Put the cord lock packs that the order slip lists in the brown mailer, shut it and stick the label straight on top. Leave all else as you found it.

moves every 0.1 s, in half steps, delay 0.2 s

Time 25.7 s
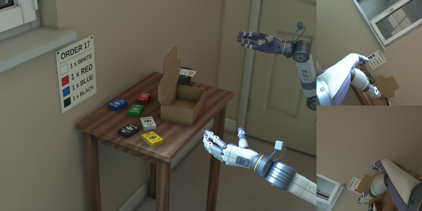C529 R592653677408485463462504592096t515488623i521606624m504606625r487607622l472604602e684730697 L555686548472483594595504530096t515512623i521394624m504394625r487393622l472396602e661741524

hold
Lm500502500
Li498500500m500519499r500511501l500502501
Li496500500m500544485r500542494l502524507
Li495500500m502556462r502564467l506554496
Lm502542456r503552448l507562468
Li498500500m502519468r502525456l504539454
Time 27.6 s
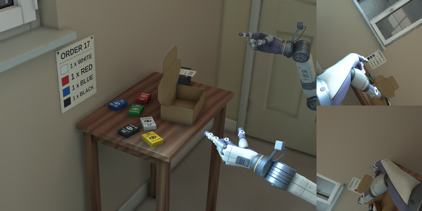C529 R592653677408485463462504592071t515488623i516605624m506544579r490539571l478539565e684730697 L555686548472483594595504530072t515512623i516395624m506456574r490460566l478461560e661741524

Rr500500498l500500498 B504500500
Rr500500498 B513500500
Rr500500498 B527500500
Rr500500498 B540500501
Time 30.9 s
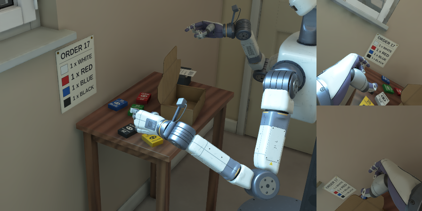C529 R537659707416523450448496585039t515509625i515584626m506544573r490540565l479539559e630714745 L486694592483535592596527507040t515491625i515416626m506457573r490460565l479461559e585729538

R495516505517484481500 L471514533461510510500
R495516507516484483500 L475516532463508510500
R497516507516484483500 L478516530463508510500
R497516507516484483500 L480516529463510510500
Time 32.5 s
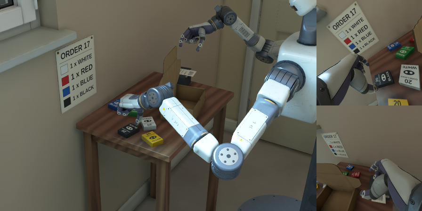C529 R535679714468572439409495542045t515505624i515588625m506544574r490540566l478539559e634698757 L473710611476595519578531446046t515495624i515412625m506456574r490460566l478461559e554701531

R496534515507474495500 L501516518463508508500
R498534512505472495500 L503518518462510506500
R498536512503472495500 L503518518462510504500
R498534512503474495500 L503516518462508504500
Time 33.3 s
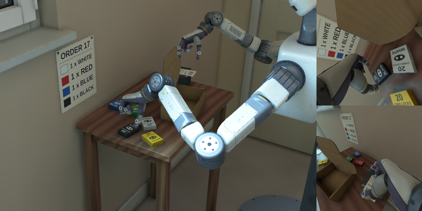C529 R535693719496577437400499506045t515505624i515588625m506544574r490540566l478539559e632699756 L473717616467591473568503427046t515495624i515412625m506456574r490460566l478461559e543700544

hold
hold
L500514500t500497500i500503500
L500530500i500502500
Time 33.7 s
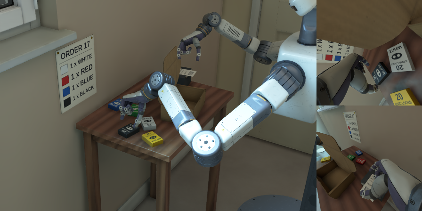C529 R535694720498577437400499503045t515505624i515588625m506544574r490540566l478539559e631699755 L473718617467589469567500426046t515495624i515412625m506456574r490460566l478461559e542700545

L500540500t500498500
L500538500
L500534500
L500524500
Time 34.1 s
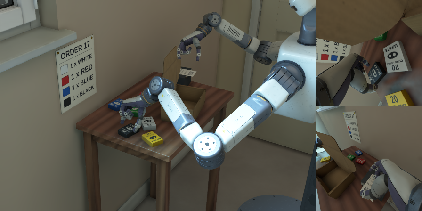C529 R535694720498577437400499503045t515505624i515588625m506544574r490540566l478539559e631699755 L473724617467589469567500426042t515492624i515414625m506456574r490460566l478461559e544703544

L500512500
L500504500
hold
hold
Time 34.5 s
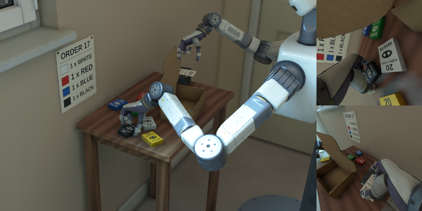C529 R535694720498577437400499503045t515505624i515588625m506544574r490540566l478539559e631699755 L473728617467589469567500426042t515492624i515414625m506456574r490460566l478461559e545704544

Lt500488500i500513500
hold
Lt500489500i500512500
Lt500502500i500501500
Lt501496499i501506499m500500499r500500499l501500499
Lt501490499i501511499m500500497r500500497l501500497
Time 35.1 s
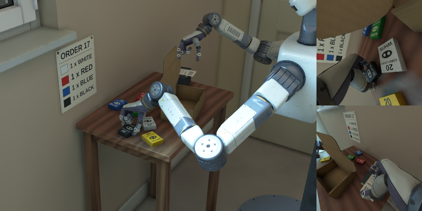C529 R535694720498577437400499503045t515505624i515588625m506544574r490540566l478539559e631699755 L473728617467589469567500426032t515486625i515423625m506456574r490460566l478461559e545704544

Lt501486498i501513498
Lm500500497r500500497
L507486495t501484498i502515497m500500497r500500497l501499498
L520460487498504498500m500500497l501499498
L543442477495510497500m500500497r500500497l500499498
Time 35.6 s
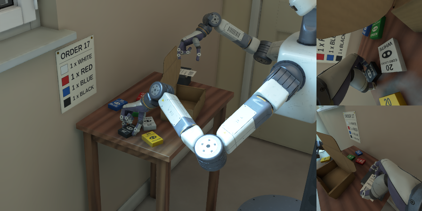C529 R535694720498577437400499503045t515505624i515588625m506544574r490540566l478539559e631699755 L473728617467589469567500426030t515485624i515424625m506456571r490460563l479461557e545703544

L570440467495516495500
L589446464493520493500m500500497r500499497l500500498
L601452470493524491500
L603460496495526491500m500500497r500499498l500499498
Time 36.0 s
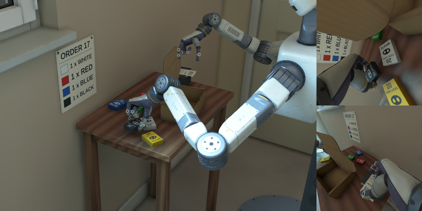C529 R535694720498577437400500503045t515505624i515588625m506544574r490540566l478539559e631699755 L484717611466589469561496421029t515485624i516425625m506456567r490460560l479460554e548694533

L601464527497526492500
L593468554499528494500m500499498r500499498l500499498
L582472574501528496500
L568476588503528495500
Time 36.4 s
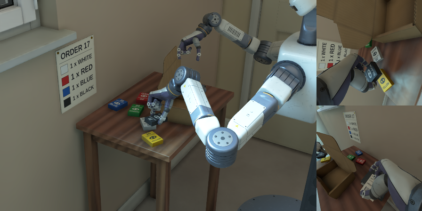C529 R535694720498577437400499503045t515505624i515588625m506544574r490540566l478539559e631699755 L505708612465589472546491411029t515485624i516425625m506456564r490459557l478459552e549688529

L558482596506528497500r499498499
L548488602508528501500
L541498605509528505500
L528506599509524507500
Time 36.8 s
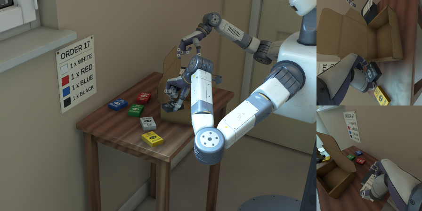C529 R535694720498577437400500503045t515505624i515588625m506544574r490540566l478539559e631699755 L518704631462591482526492404030t515485624i516425625m506455563r490457556l478459551e539697547

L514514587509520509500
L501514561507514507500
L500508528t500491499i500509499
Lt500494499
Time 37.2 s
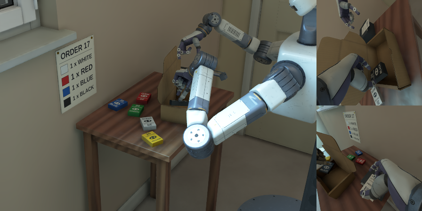C529 R535694720498577437400500503045t515505624i515588625m506544574r490540566l478539559e631699755 L523705651455589494511499401011t516472623i517437623m506455563r490457556l478459551e536703561

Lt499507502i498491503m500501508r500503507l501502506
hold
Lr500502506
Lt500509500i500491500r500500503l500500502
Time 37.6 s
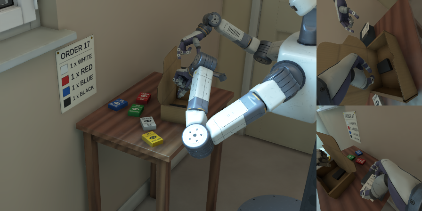C529 R535694720498577437400499503045t515505624i515588625m506544574r490540566l478539559e631699755 L523706653455589496509500400009t516470623i516437624m506456567r490459559l479460554e536704561

L500504502500502500500t500518500i500482500m500500502r500500502l500500502
L501508504500504500500t500516500i500484500m500500502r500500502
L499514508500508502500m500500503r500500502l500500502
L500516510500512502500r500500502
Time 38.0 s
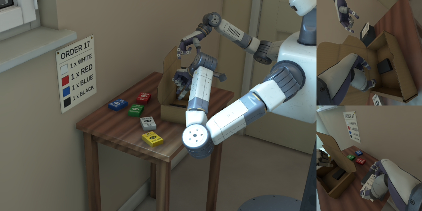C529 R535694720498577437400499503045t515505624i515588625m506544574r490540566l478539559e631699755 L523706653455589496508500400032t515486624i515420626m506457572r490459564l478461558e536704561

L500520510500514502500
L498522510500514502500l501500501
L498524512501514504500
L498524512501514504500
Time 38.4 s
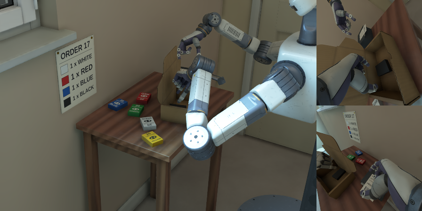C529 R535694720498577437400499503045t515505624i515588625m506544574r490540566l478539559e631699755 L523710655453588500500500400043t515493624i515414625m506456574r490460566l478461559e537705559

L500524512500514502500
L500522512500514502500
L498522512500514502500
L498524510500512502500
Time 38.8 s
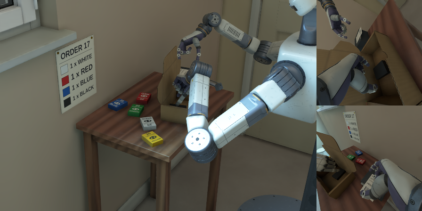C529 R535694720498577437400499503045t515505624i515588625m506544574r490540566l478539559e631699755 L522715658452587505490500401043t515493624i515414625m506456574r490459566l479461560e539707558

L499526508500510502500
L501526506500508502500
L500526502
L500528500500502500500
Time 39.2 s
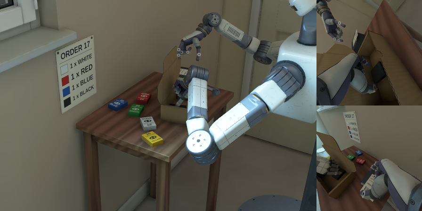C529 R535694720498577437400499503045t515505624i515588625m506544574r490540566l478539559e631699755 L522720660451587509482500402043t515493624i515414625m506456574r490459566l479461560e540708557

L500526500
L500522500
L500516500
L500510500
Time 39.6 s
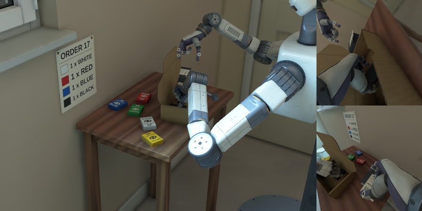C529 R535694720498577437400499503045t515505624i515588625m506544574r490540566l478539559e631699755 L522725660451587510480500402043t515493624i515414625m506456574r490459566l479461560e542710556

hold
L500502500
hold
hold
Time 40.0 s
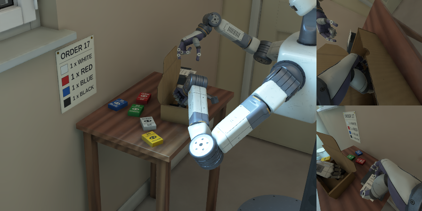C529 R535694720498577437400499503045t515505624i515588625m506544574r490540566l478539559e631699755 L522727660451587510480500402043t515493624i515414625m506456574r490459566l479461560e543710555

Lt500498500i500502500
Lt500488500i500512500
hold
Lt500489500i500512500
Lt500502500i500501500
Lt501497499i501507499m500500499r500500499l500500499
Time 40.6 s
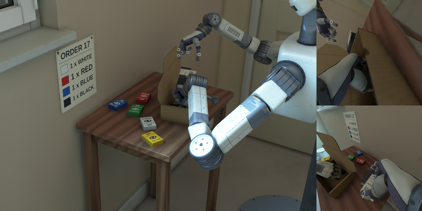C529 R535694720498577437400499503045t515505624i515588625m506544574r490540566l478539559e631699755 L522727660451587510480500402031t515485624i515422626m506456574r490459566l479461560e543710555

Lt501490499i501512498m500500497r500500497l500500497
Lt501485498i502514497
Lm500500497r500500497
L502498500t501484498i502515498m500500497r500500497l501499498
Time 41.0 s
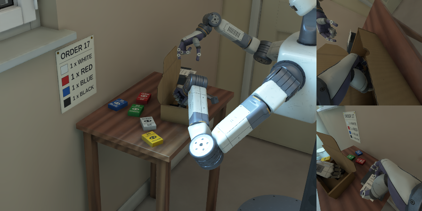C529 R535694720498577437400499503045t515505624i515588625m506544574r490540566l478539559e631699755 L522727660451587510480500402030t515486624i515425625m506456572r490459564l479461558e543710555

L503492495i501514498m500500497l501499498
L504488485500494500500m500500497r500500497l501499498
L506488471500486500500m500500497l500500498
L505496467500482500500m500500497r500499497l500500498
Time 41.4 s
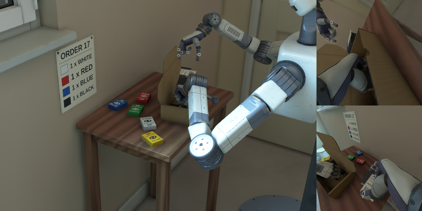C529 R535694720498577437400500503045t515505624i515588625m506544574r490540566l478539559e631699755 L523726660451587510481500402029t515485624i515425625m506456569r490460561l479460555e543710554

L503504469500482500500
L501510482500488500500m500500497r500499497l500499498
L501512492
hold
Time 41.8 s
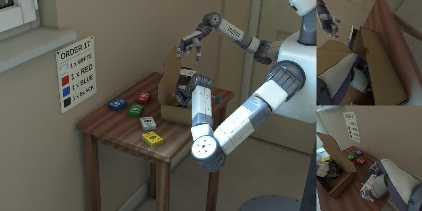C529 R535694720498577437400499503045t515505624i515588625m506544574r490540566l478539559e631699755 L523726653450587504492500400029t515485624i515425625m506456565r490459558l479460553e545709550

Lm500499499r500499499l500499499
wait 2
Lt500490499i501510499
Lt500498500i500502500
Lt500502500i500499500
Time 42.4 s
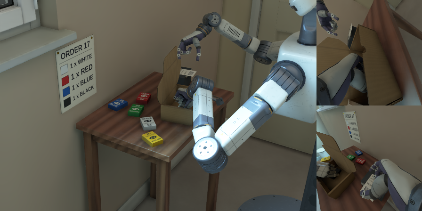C529 R535694720498577437400499503045t515505624i515588625m506544574r490540566l478539559e631699755 L523727653450587503493500400032t515486625i515423626m506455563r490458556l478458551e545710550

Lt500504500i500497500
Lt500506500i500493500m500501501r500501501l500501501
Lt500506500i500492500m500501505r500501504
Lt500502500i500495500m500500506l500502503
Lm500500506r500501507l501502506
L500492502500502500500m500500506l500501504
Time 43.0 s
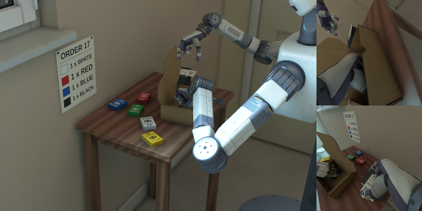C529 R535694720498577437400499503045t515505624i515588625m506544574r490540566l478539559e631699755 L523727653450587503493500400041t515492625i515416626m506456567r490459559l478459552e545710550

L501466504500508500500t500499500m500500505r500501504l501500502
L499442506498518500500r500500502l500500502
L495428509498526502500m500500502r500500502
L493430505498534502500
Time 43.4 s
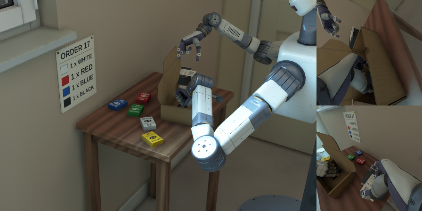C529 R535694720498577437400499503045t515505624i515588625m506544574r490540566l478539559e631699755 L524721654450586506487500401040t515491624i515416626m506456573r490460565l478460557e543707551

L489440496496538503500l501500501
L483450480496538501500l501500501
L478462463496536501500
L474472447496536499500
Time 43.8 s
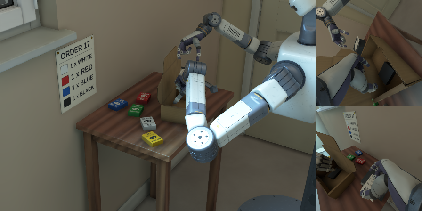C529 R535694720498577437400499503045t515505624i515588625m506544574r490540566l478539559e631699755 L521708653452586517463497407040t515491624i515416626m506456574r490460566l479461559e538698550

L473482433494536499500
L472490425494536499500
L471498419494536499500
L469504420495538497500
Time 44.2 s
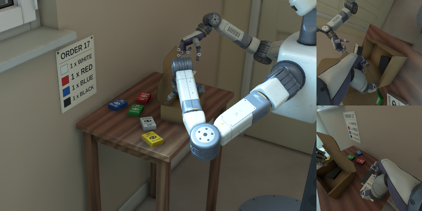C529 R535694720498577437400499503045t515505624i515588625m506544574r490540566l478539559e631699755 L516704641457587525440494420040t515491624i515416626m506456574r490460566l479461559e541690540

L467512420497538496500
L460518425499538496500
L453526434500538498500
L443532448502536498500
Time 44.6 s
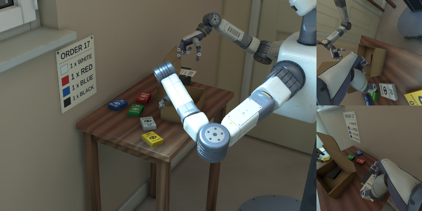C529 R535694720498577437400499503045t515505624i515588625m506544574r490540566l478539559e631699755 L509706625467588534421494439040t515491624i515416626m506456574r490460566l479461559e545686532

L437538469501536496500
L434540490499536496500
L436540516499538496500
L443538535497536496500e444510598
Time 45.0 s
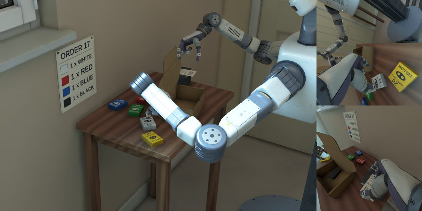C529 R535694720498577437400499503045t515505624i515588625m506544574r490540566l478539559e631699755 L497712617480588543408497461040t515491624i515416626m506456574r490460566l479461559e541691540

L458530543497530496500e450492585
L471518537496522499500e463482562
L487508520496512499500e483488533
L495502507498504500500
